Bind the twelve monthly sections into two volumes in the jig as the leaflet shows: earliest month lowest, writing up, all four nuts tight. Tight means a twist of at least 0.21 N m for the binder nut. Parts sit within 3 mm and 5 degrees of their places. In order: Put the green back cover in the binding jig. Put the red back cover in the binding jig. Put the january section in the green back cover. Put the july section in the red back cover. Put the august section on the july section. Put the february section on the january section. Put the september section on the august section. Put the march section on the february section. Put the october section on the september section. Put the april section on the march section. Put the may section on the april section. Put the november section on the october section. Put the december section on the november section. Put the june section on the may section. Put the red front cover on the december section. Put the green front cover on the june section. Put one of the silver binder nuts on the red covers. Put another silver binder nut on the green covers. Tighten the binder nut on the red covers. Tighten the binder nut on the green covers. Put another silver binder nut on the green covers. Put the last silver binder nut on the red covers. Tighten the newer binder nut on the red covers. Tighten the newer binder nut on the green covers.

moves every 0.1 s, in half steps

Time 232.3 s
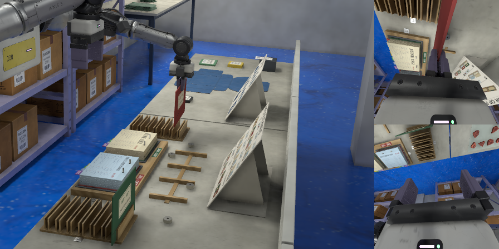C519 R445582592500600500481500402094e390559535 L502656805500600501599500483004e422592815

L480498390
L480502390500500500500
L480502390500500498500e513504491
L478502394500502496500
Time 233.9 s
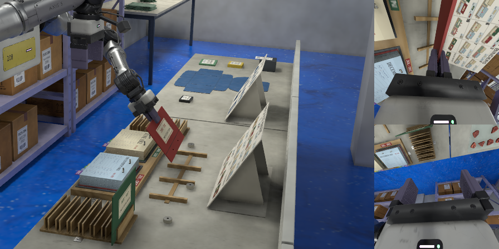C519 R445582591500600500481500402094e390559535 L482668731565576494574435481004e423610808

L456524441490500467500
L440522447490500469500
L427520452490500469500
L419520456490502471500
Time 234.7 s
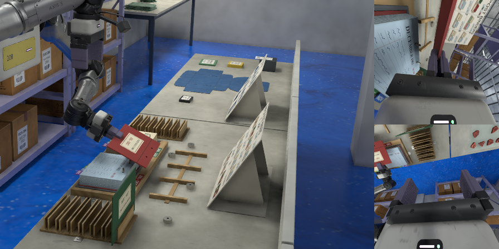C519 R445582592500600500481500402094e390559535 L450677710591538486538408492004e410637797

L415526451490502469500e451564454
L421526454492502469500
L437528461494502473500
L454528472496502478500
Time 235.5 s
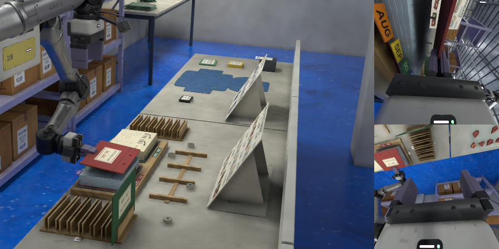C519 R445582591500600500481500402094e390559535 L432687699598511483511401498004e397653783

L502506500500500498500
hold
hold
hold
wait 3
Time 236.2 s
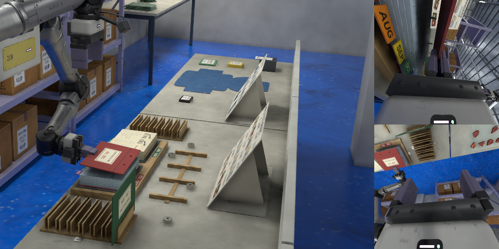C519 R445582592500600500481500402094e390559535 L433688699598510483510401498004e397653783

L498500496
L497504492500502498500
L498508494
L500512498
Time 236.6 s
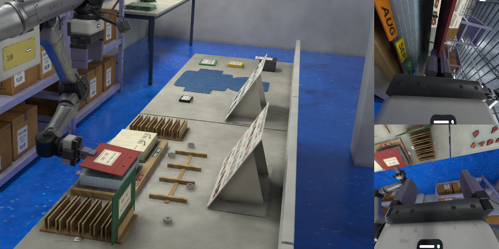C519 R445582591500600500481500402094e390559535 L432690698598510482510400498004e396654782

L500514500
L498516500
L500516500
L500514500
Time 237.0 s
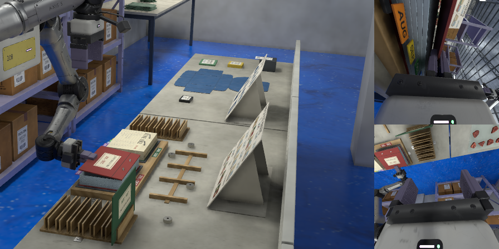C519 R445582592500600500481500402094e390559535 L432693698598510482509400498004e396655781

L500508500
hold
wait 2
L500500500500500500510
hold
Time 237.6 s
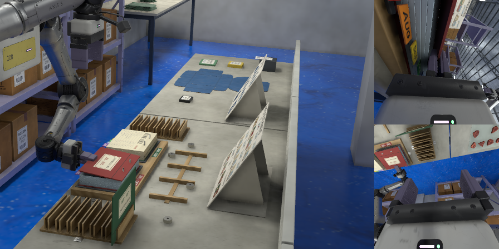C519 R445582592500600500481500402094e390559535 L432694698598510482509400498004e396655780

hold
hold
hold
hold
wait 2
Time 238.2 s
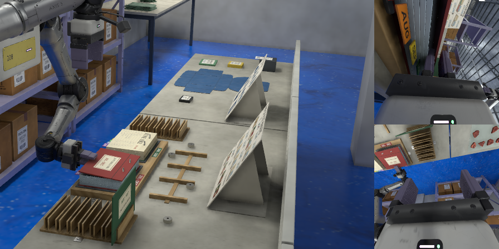C519 R445582592500600500481500402094e390559535 L432693698598509482509400498013e396655780

L494502502e506498500
L488502503
L473502506
L459500509
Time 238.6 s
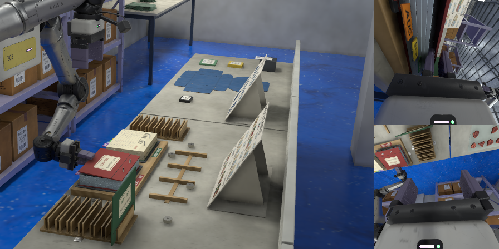C519 R445582591500600500481500402094e390559535 L429693699598509482509400498013e396655781

L449492510
L447482510
L457464507500500502500
L472448502500500504500
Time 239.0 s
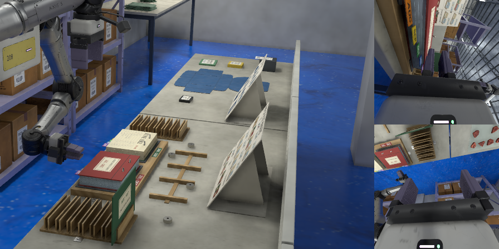C519 R445582592500600500481500402094e390559535 L419688701598511482511401498014e390654783

L497444492501504508500e511490515
L522448480503506514511e525490508
L545462465502508520500e536492499
L557478456502512528500e545492491
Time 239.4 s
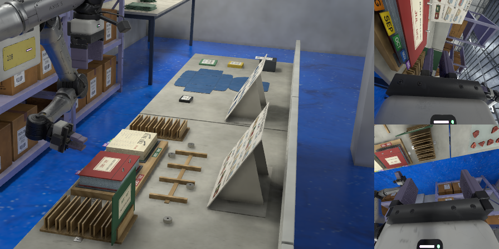C519 R445582592500600500481500402094e390559535 L425678695595523477523403496022e394652785

L564488451500514532500e553492486
L564490451500514532500e557492482
L562492451500512532500e560492478
L560492450497512534500
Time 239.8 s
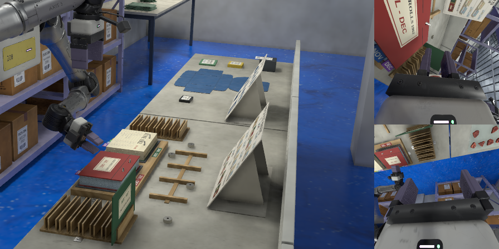C519 R445582592500600500481500402094e390559535 L437677686585542469542410493025e406651781

L558490448497510534500
L554486446497508534500
L549482438501506534500
L543478431505504535500e568492429
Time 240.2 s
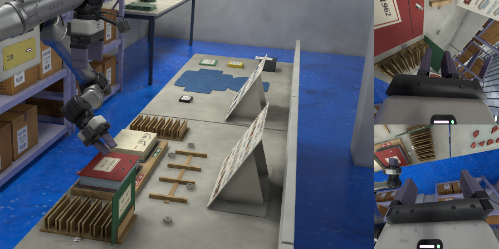C519 R445582592500600500481500402094e390559535 L450673673568564464565425491025e419649773

L540472423507502535500e569490413
L536468417509502535500
L535466414511502535500
L533466414513502535500
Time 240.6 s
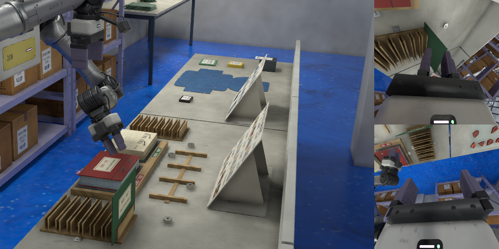C519 R445582592500600500481500402094e390559535 L458666655549581469582445485025e433647752

L530468416515500535500
L526472418518498533500
L520478423518496531500
L514484425518496531500
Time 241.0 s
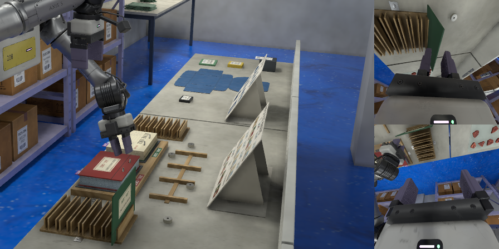C519 R445582591500600500481500402094e390559535 L464661638527594480593469482025e442641728

L512488427520496530500
L509490429522494530500
L507496436520494526500
L506508444516496523500
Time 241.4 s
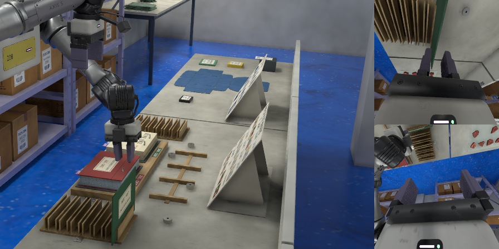C519 R445582591500600500481500402094e390559535 L466660625509599494598490482025e443632705

L505526460511498517500
L504542474507500511500
L501558490504500504500
L500564498
